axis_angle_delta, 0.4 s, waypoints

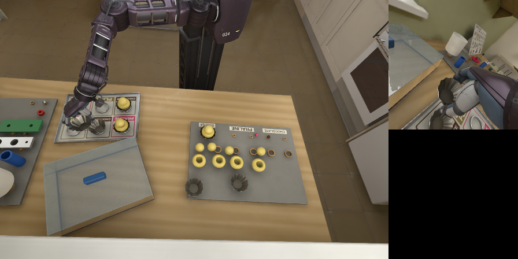R 267 -721 127, 14 -5 -99, -3 -100 5, 53, tips 12 8 105, 20 75 105, 5 71 105, -9 35 48, -18 34 44. Base. Camera 754 -566 770, -40 28 -87, 46 89 7

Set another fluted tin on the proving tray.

position: -7.2 -6.2 -2.8; rotation: 0.00 0.01 -1.00 9.3; gripper: 3.8; thumb: 0.0 0.6 0.0; index: -0.1 -0.3 0.0; middle: 0.0 -0.3 0.0; ring: 0.0 0.0 0.0; little: 0.0 0.0 0.0
base: 0.0 0.0 0.0
